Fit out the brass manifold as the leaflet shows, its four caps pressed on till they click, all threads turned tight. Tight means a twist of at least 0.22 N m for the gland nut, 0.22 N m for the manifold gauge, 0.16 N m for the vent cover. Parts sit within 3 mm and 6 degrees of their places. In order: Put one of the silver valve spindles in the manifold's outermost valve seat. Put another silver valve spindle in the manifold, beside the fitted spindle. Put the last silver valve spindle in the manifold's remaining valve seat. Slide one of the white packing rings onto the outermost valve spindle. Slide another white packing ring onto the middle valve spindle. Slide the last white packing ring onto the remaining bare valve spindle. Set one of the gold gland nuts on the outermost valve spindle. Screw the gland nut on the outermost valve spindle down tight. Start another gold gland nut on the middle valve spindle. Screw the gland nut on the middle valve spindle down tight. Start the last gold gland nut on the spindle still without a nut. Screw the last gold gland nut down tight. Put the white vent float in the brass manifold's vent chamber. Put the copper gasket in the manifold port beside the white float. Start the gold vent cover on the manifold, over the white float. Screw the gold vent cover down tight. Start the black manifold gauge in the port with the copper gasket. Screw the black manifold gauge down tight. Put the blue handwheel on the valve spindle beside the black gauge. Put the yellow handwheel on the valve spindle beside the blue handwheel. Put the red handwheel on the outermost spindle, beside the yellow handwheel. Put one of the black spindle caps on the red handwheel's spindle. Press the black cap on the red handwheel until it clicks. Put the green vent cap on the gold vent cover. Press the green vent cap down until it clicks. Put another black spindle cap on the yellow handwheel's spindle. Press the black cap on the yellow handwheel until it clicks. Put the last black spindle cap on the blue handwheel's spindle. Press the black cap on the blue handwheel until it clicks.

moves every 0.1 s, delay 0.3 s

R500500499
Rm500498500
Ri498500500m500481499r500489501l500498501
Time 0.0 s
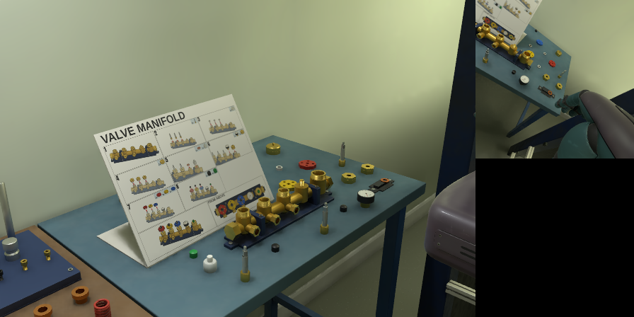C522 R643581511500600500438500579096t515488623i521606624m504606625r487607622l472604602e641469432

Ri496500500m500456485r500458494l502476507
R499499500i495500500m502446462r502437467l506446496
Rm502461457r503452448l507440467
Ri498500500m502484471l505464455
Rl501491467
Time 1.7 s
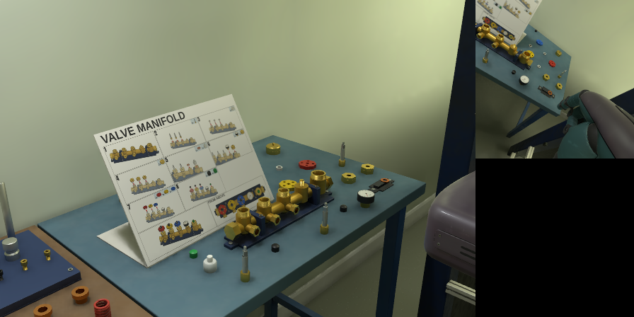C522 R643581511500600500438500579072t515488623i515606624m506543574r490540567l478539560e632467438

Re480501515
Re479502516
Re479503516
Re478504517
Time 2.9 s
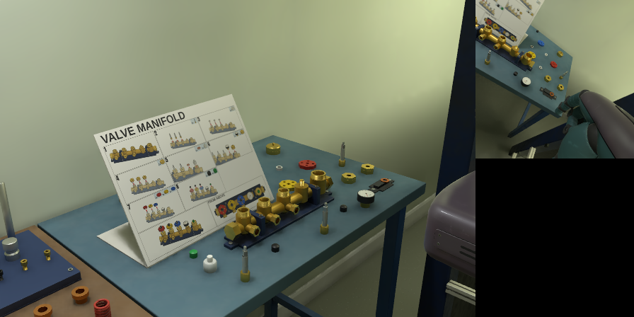C522 R638581510501600499438501579053t515500625i515593626m506543574r490540567l478539560e611467449

R437492474496497498500t500511500i500488500
R437491474495497499500t500510500i500490500
R437491474495497499500t500509500i500495500
R438491474496498499500t500499500i500499500
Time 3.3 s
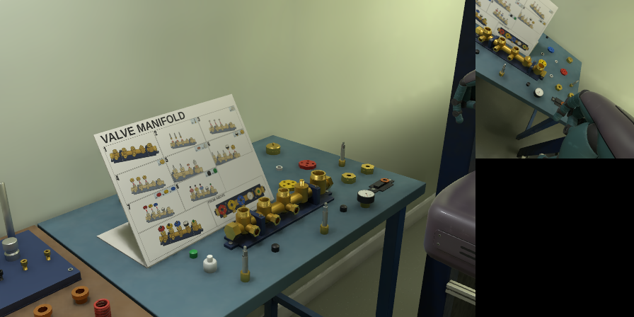C522 R620579502503600495437505577034t515512624i515578625m506543574r490540567l478539560e605462435

R438491473496498498500t501509498i501488497m500500499r500501498l501500499
R439491473496498499500t500501500i500498500m500500501r500500499l501500500
R439491473496498499500t501512498i501490498m500500499r500500498l500500499
R439491472496498499500t499500501i499505502m500500501r500500501l500500501
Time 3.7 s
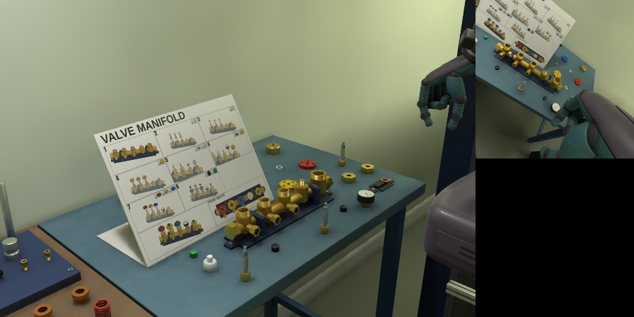C522 R595576492505599489434511575020t515521624i516569625m506543574r490540566l478539560e606460415

R439491471t500505499i500496499m500500499r499500500l500500499
R440491469t499496501i499506501m500500501r500500501l500500501
R441491467
R442491465501501500500
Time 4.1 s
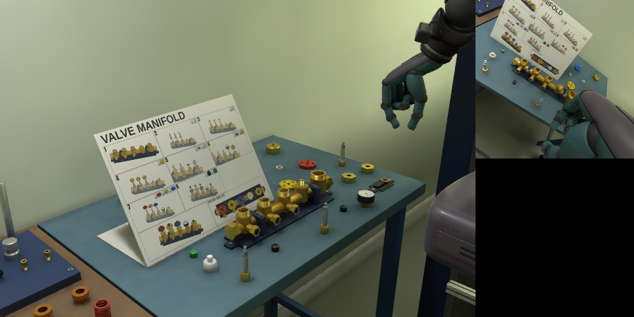C522 R574573482508599485433516572010t516529624i516564625m506543574r490540566l479539559e610460408

R443490464
R444489463502502501500
R445487463503503502500
R446486461504503503500
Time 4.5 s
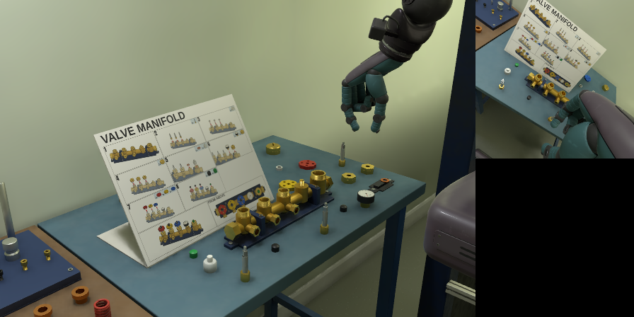C522 R555570472509598485432517572014t515526624i515568625m506543574r490540566l478539560e612460406

R446485461504503503500
R447485460504503503500
R447484461504503503500
R447484461504503503500
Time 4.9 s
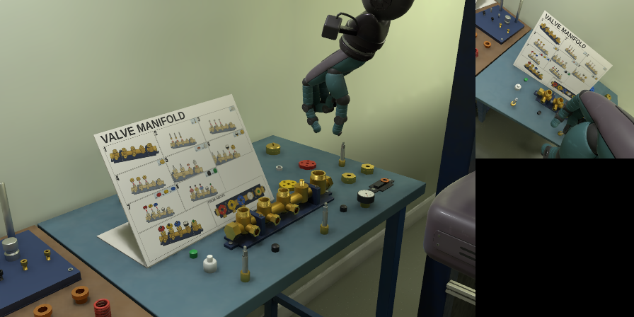C522 R533565458507599489434513574015t515526624i515568625m506543574r490540566l479539560e611460407

R448485461504503504500
R451486463504503504500
R457487467504503503500
R464489472503502502500
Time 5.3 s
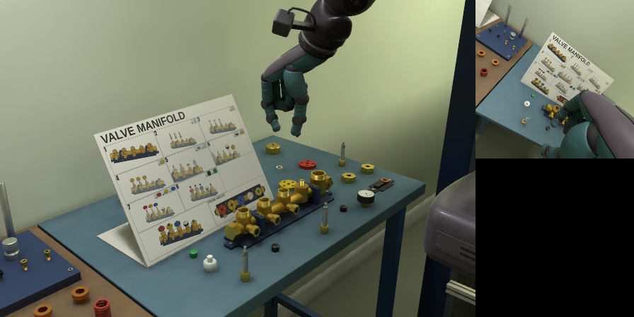C522 R514560444504600494436507577015t515526624i515568625m506543574r490540566l479539560e605460416

R473492479502501502500
R482494485
R491496492501500501500
hold
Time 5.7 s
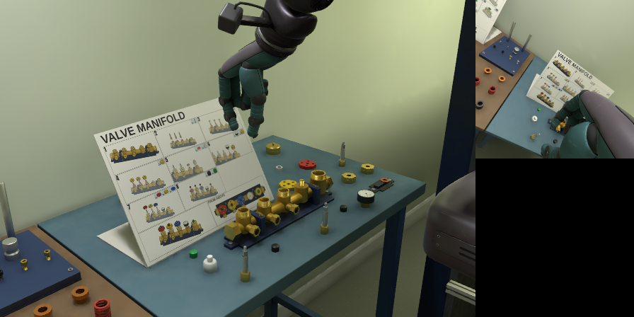C522 R499556433501600499438502579015t515526624i515568625m506543574r490540566l479539560e594461424

hold
hold
hold
hold
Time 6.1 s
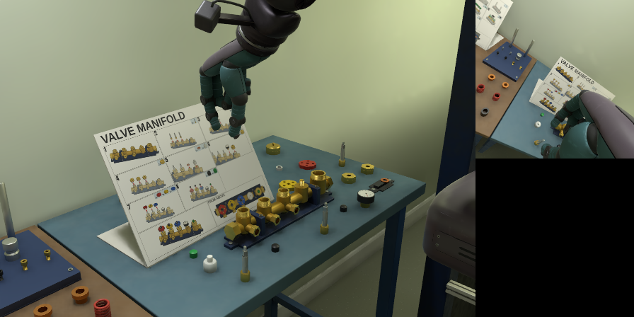C522 R495555430500600500438500579015t515526624i515568625m506543574r490540566l479539560e591462425

R503499500
hold
R503499501
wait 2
R502499500
hold
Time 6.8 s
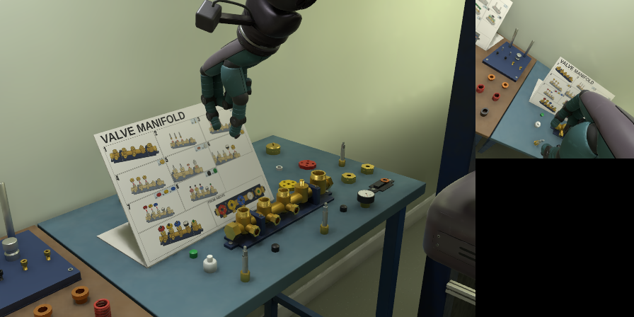C522 R495555430500600500438500579015t515526624i515568625m506543574r490540566l479539560e592462425

B502498501
B507491503
B516480507
B525470511
B533461514
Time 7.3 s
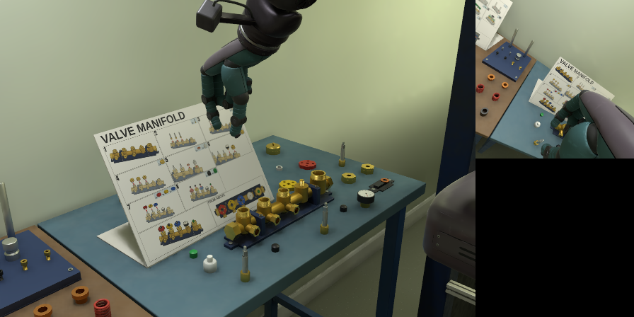C522 R495555431500600500438500578015t515526624i515568625m506543574r490540566l479539560e592462426

B538456516
B540453518
B540453518
B538455517
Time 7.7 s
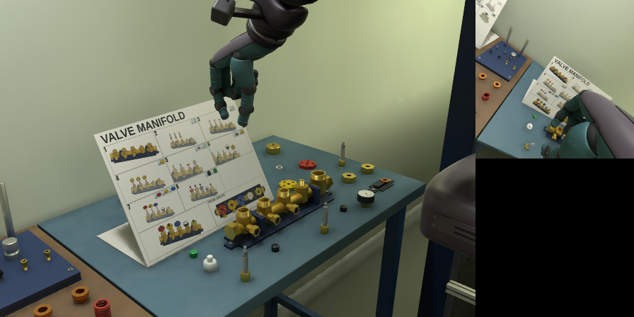C522 R498555444500600500436500577015t515526624i515568625m506543574r490540566l479539560e595461439

B534460515
B528467513
B520476509
B511487505
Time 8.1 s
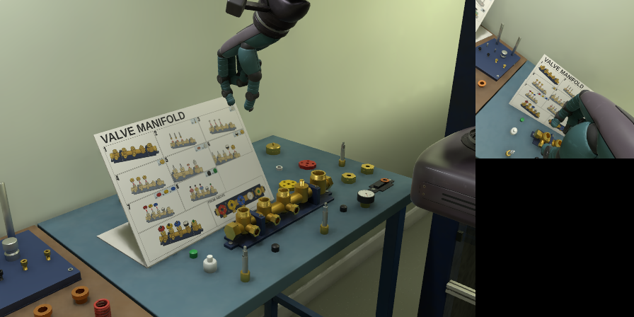C522 R501555464500600500432500573015t515526624i515568625m506543574r490540566l479539560e597462463

hold
hold
hold
hold
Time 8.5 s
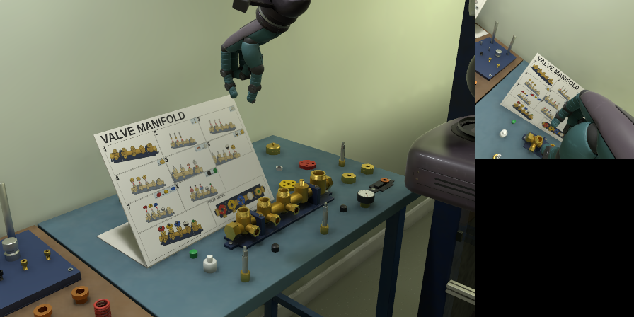C522 R502555472500600500430500571015t515526624i515568625m506543574r490540566l479539560e599462477

hold
hold
hold
hold
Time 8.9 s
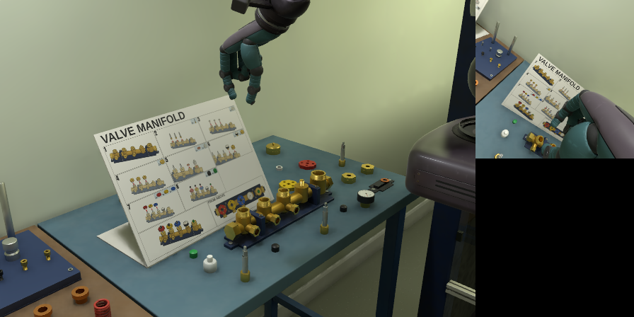C522 R502555471500600500430500571015t515526624i515568625m506543574r490540566l479539560e598462477

hold
R502501501
R502505501e500506500
R502511501e500512500
R501516500e500518500
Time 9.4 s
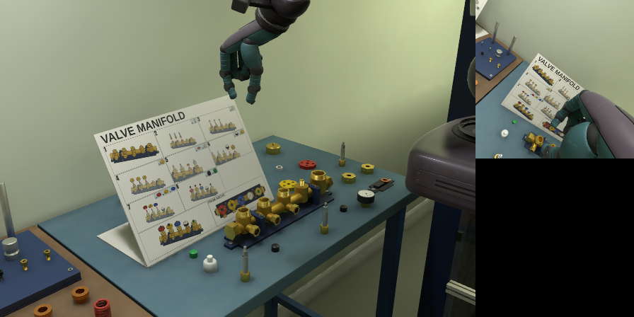C522 R502555471500600500430500571015t515526624i515568625m506543574r490540566l479539560e598462477

R501521500e500522500
R501525500e499525500
R502530500e497527501
R502531500e497527502
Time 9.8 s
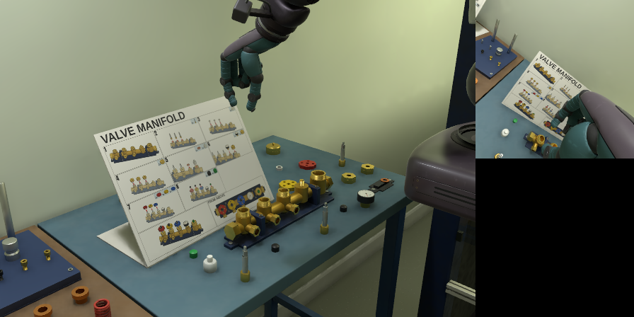C522 R502560472500600500430500571015t515526624i515568625m506543574r490540566l479539560e598467477

R502528500e498527501
R501527500e499527501
R501526500e499527500
R502526500e499527500
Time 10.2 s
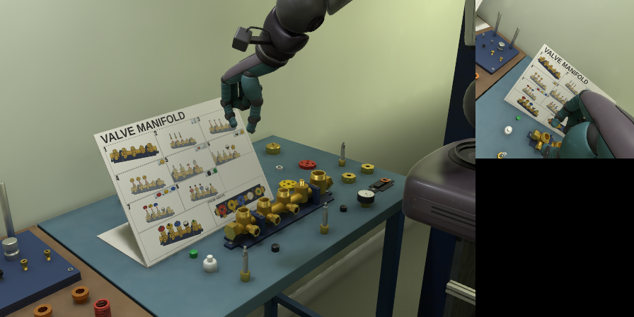C522 R502571472500600500430500571015t515526624i515568625m506543574r490540566l479539560e598476477

R502525500e500526500
R502525500e500526500
R501524501e500526500
R501525501e500526500
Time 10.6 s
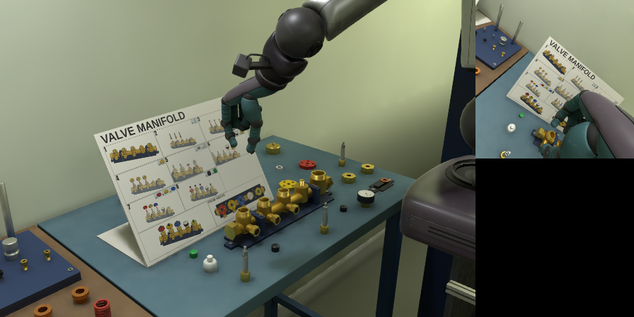C522 R502580471500600500430500571015t515526624i515568625m506543574r490540566l479539560e598486477

R501524500e500526500
R502526500e499526500
R502525500e500526500
R502526500e499526500
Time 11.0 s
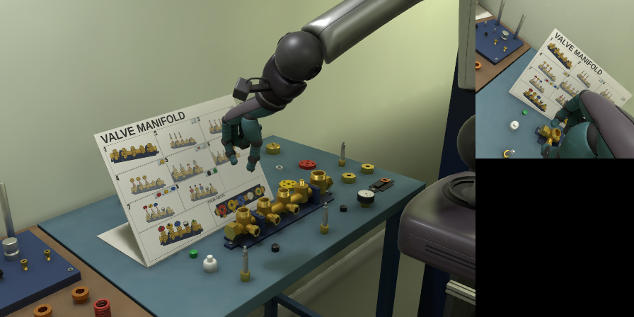C522 R502589472500600500430500571015t515526624i515568625m506543574r490540566l479539560e598495477

R501524500e500526500
R501525500e500526500
R501525500e500526500
R502525500e500526500
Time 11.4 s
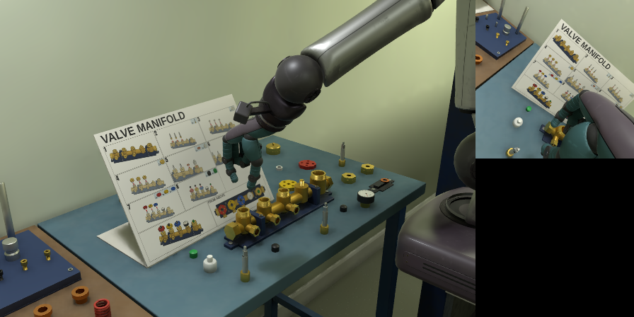C522 R502597472500600500430500571015t515526624i515568625m506543574r490540566l479539560e598501477

R502524500e500526500
R501525501e500526500
R501525501e500526500
R501526500e499526500
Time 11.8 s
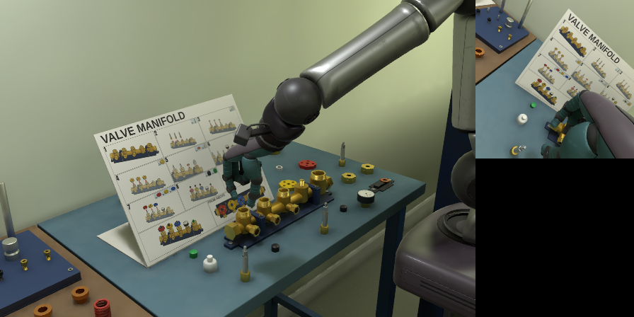C522 R502607471500600500430500571015t515526624i515568625m506543574r490540566l479539560e598513477

R501525500e500526500
R502525500e500526500
R501523500e501526500
R501519500e503525499
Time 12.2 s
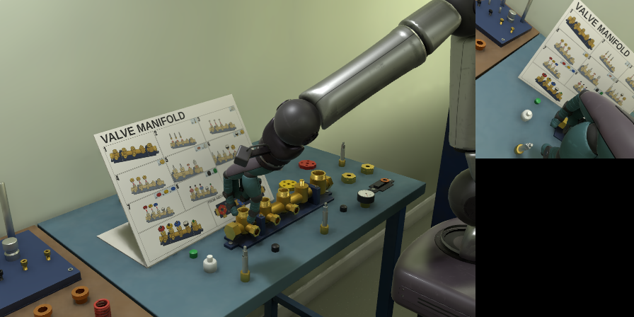C522 R502616472500600500430500571015t515526624i515568625m506543574r490540566l479539560e598522477

R501515500e503521499
R502509500e502513499
hold
hold
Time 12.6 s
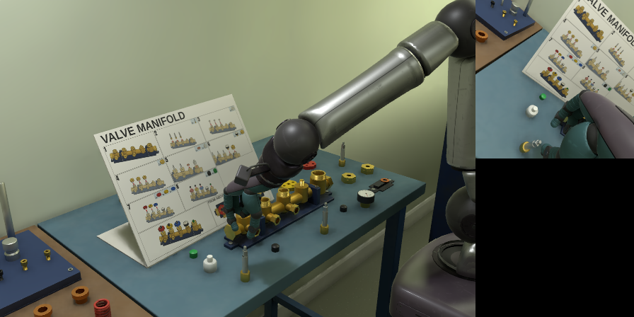C522 R502623472500600500430500571015t515526624i515568625m506543574r490540566l479539560e598529477

R501501501
hold
hold
hold
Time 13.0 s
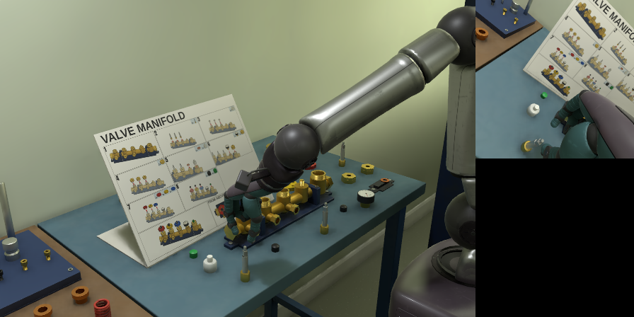C522 R502625472500600500430500571015t515526624i515568625m506543574r490540566l479539560e599532477

R504496499
R505494499
R506499499500501500500
R504508500
R502514500
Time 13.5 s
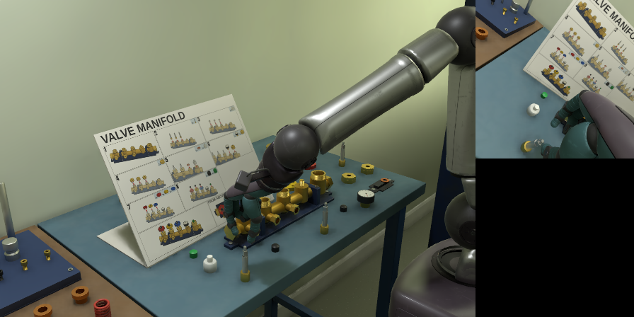C522 R502625472500600500430500571015t515526624i515568625m506543574r490540566l479539560e600532476

R501514500
R501509500
hold
R502501500
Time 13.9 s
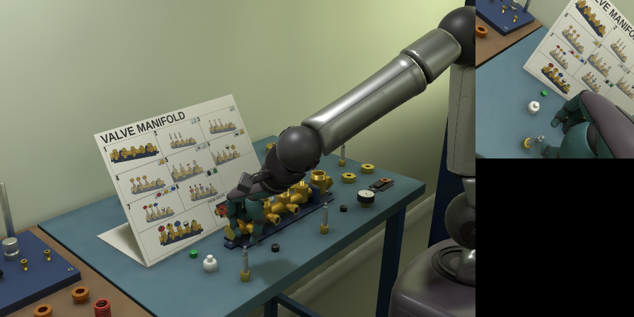C522 R503627471501600500431500572015t515526624i515568625m506543574r490540566l479539560e598532477

hold
hold
R500506501
R500512501
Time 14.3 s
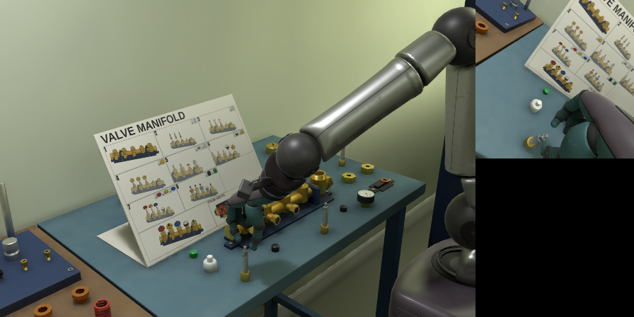C522 R503629471500600500431500572015t515526624i515568625m506543574r490540566l479539560e597532477

R500519501
R500520501
R501518501
R501514500
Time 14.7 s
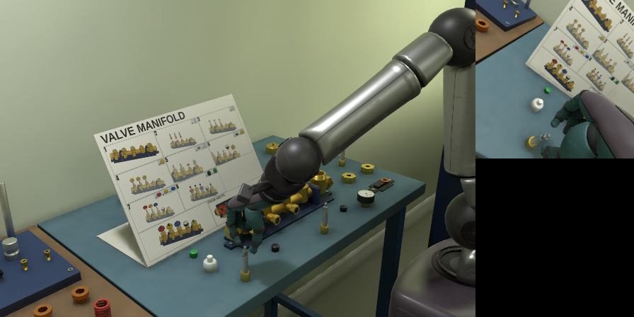C522 R503632471500600500431500572015t515526624i515568625m506543574r490540566l479539560e596533478

R501509500
R501504500
hold
hold
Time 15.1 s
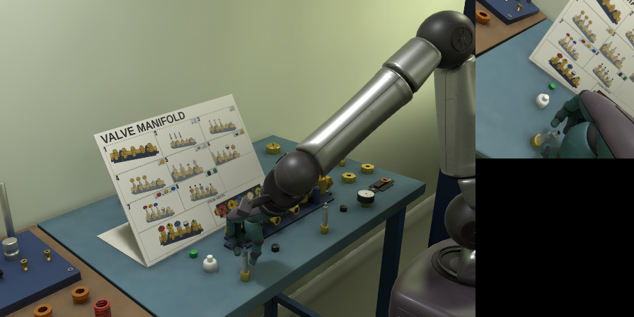C522 R503638472500600500431500572015t515526624i515568625m506543574r490540566l479539560e591534479

Rt500506500i500496500
hold
Rt500506500i500495500
Rt500505500i500495500
Rt500504500i500495500
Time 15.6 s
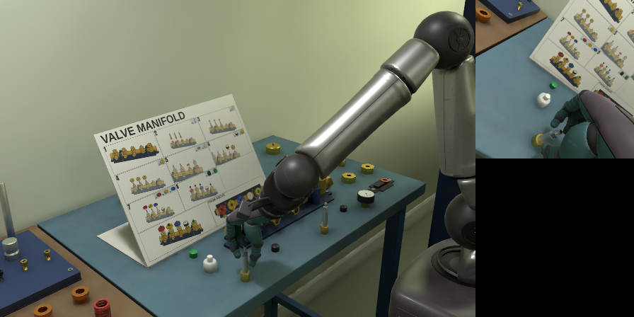C522 R503638472500600500431500572009t515530624i515565625m506543574r490540566l479539560e591534479

Rt500504500i500495500
Rt500505500i501495500
Rt500501500i500498500
Rt501505498i501495498m500500499r500500499l500500499
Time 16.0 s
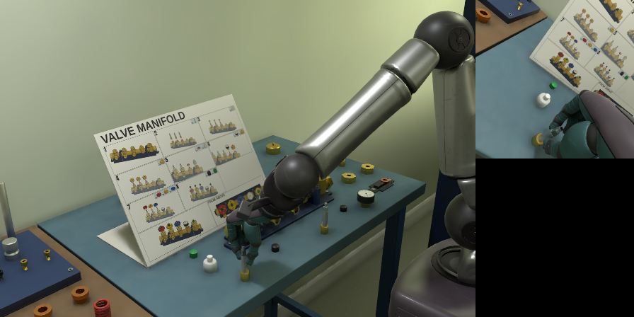C522 R503638472500600500431500572002t515535625i516560626m506543574r490540566l479539560e591534479

Rt501509497i501491497m500500497r500500497l500500497
R501499500t501512496i502489496l501500497
R502493500m500500497r500500497
R501485501t501512496i502489496m500500497r500500497l501501498
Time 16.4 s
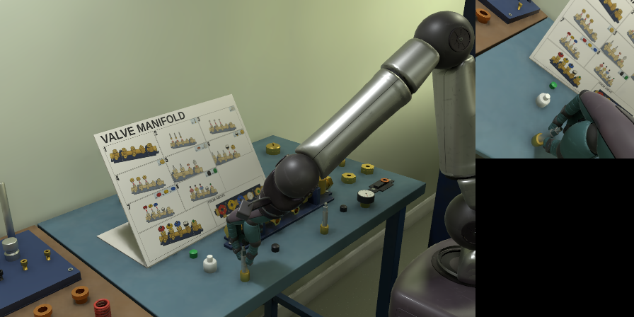C522 R503638472500600500431500572000t515536624i516558625m506543573r490540565l478539559e591534479

R501477504500499500500m500500497r500500497l501500498
R501472508499497500500m500500497r500500497l500500498
R500469518499494499500m500500497r500500497l500500498
R499468528498491499500
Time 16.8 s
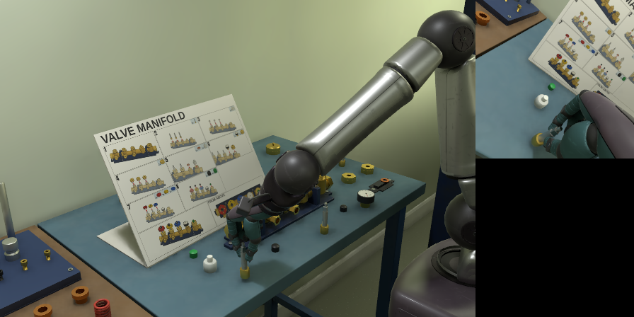C522 R503635472500600500430500572000t515536624i516558625m506544569r490540561l479540556e593533478

R498468540498488498500m500500497r500501498l500501498
R498468548497486497500
R497470553497485497500
R497473553498484497500m500501498r499501499l500501499
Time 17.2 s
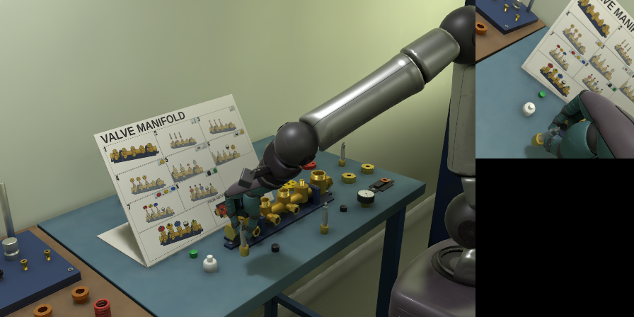C522 R502625478502600499425502566000t515536624i516558625m506544567r491540558l479540553e600532477

R497479549498485497500
R498485544499487497500
R499493535499489497500r500501499l500500499e496505522
R500500527500491498500e496505522
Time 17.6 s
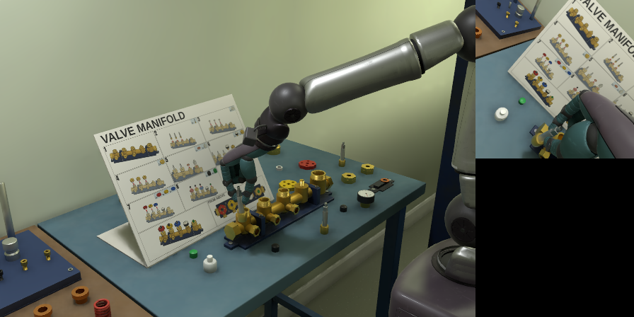C522 R501616496506600496415507552000t515536624i516558625m506544564r490541557l478541552e606531477

R500508517e496504517
R501513509
R501511502500499500500
hold
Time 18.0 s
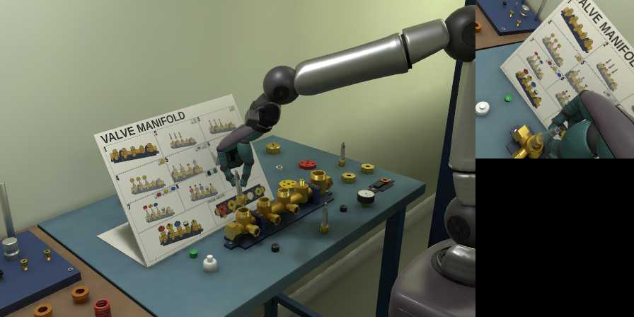C522 R500614509510599496409511540000t515536624i516558625m506545563r490542556l478542551e604533486

hold
hold
R502499501
R503500502
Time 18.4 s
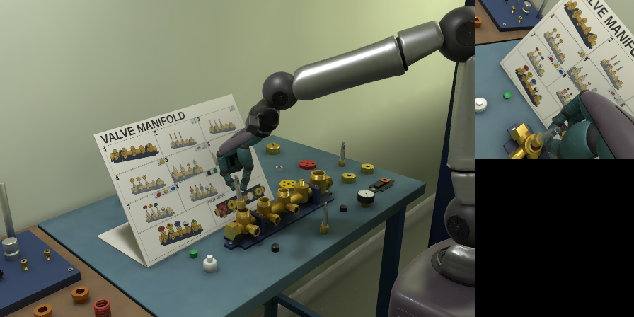C522 R500617509510599496409511539000t515536624i516558625m506545563r490542556l478542551e603533487

R505501503500501500500
R507502503500502500500
R506502503
R504503502
R502503501
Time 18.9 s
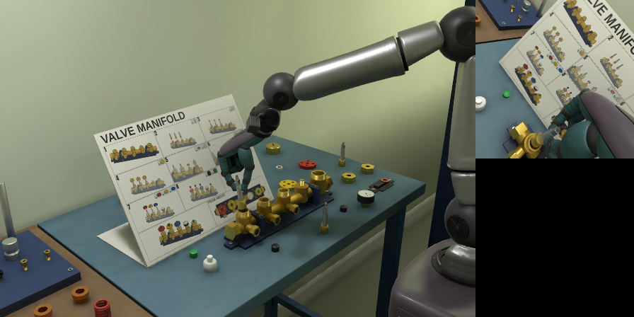C522 R501618510511599496409511540000t515536624i516558625m506545563r490542556l478542551e604533487

R501503500
hold
R499501500
R501501500500500502500
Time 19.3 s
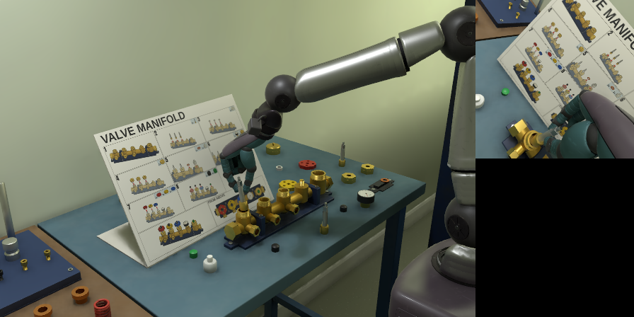C522 R502619511510599496409511541000t515536624i516558625m506545563r490542556l478542551e604533487

R503503499502500505500
R506504498503500507500
R507503497504500508500
R507504498503500508500
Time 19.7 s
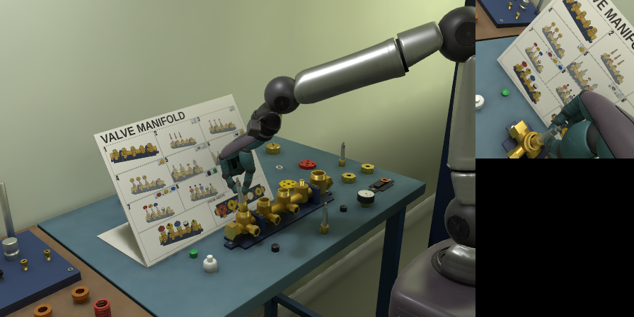C522 R501620511510599496409510541000t515536624i516558625m506545563r490542556l478542551e603533487

R507505498503500507500
R506506498503500506500
R504505498502500505500t502512496r500501500
R503506499501500504500
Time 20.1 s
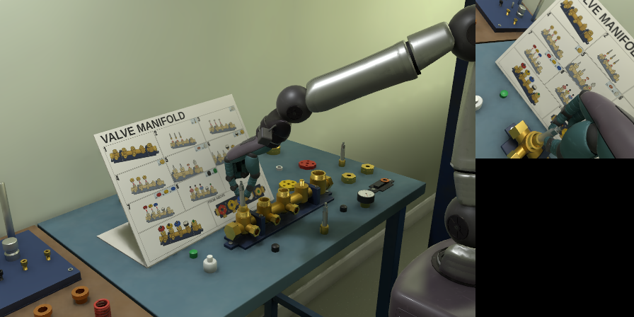C522 R503622510499600500409499541000t515536624i516558625m506545563r490542556l478542551e607532482

R503506500
R502506500
R502505500
R501504500
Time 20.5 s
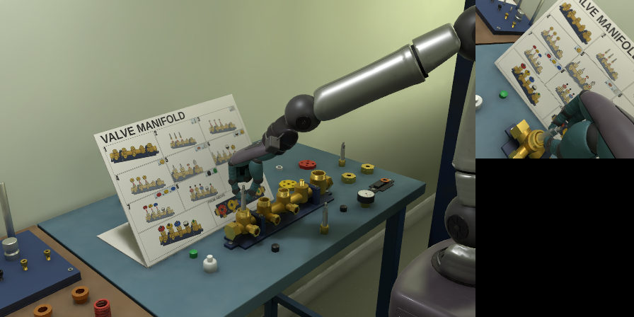C522 R504624510494600502409494541000t516536624i516558625m506545563r490543556l478542551e608531480

hold
hold
R502501500
hold
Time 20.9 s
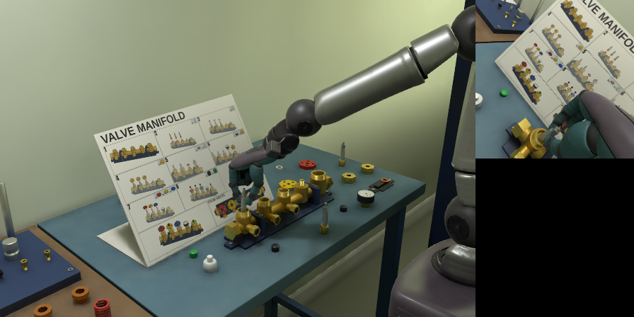C522 R504626510494600502409494541000t516537624i516558625m506545563r490543556l478542551e607531481

hold
Rt501508498i501492498
R502499500t500502499i500498499
R502498500t500499500i500501500
R501495500t500496500i500503500
R501488500t500494500i500505500m500500501
R501480500t500491500i499509499m500499505r500500503l500499501
R503475500i499506500m500499504r500499504l501498505
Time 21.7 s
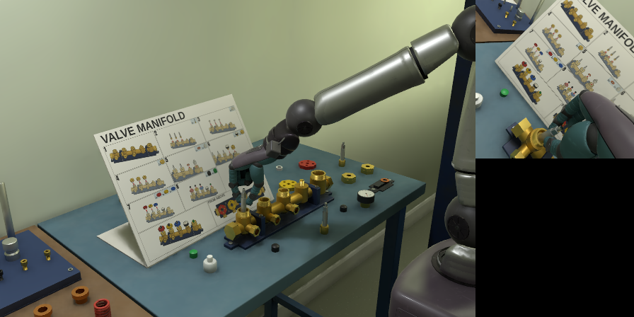C522 R504626510494600502409494541001t516536624i516559626m506545563r490543556l478542551e607531481

R506474500500498500500m500499507r500498507l501499504
R514478502500495500500l500499503
R522483505499492499500m500500505r500500503l501498503
R533490507498489499500r500500502
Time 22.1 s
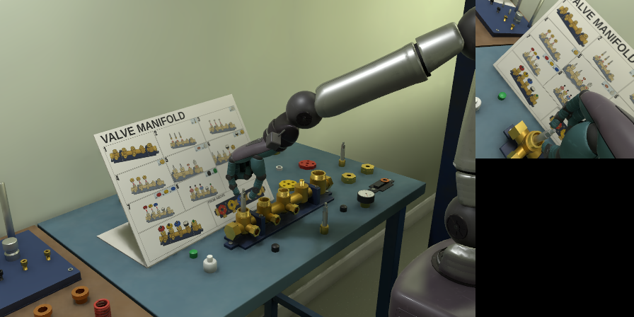C522 R504619510494600502409494541014t515527624i515568625m507544567r490542560l478540554e610531477

R540496507498486498500m500500502r500500502l500500502
R548501508498483498500
R554505509497480498500r500499501l500501501
R559508509497479499500l500500501
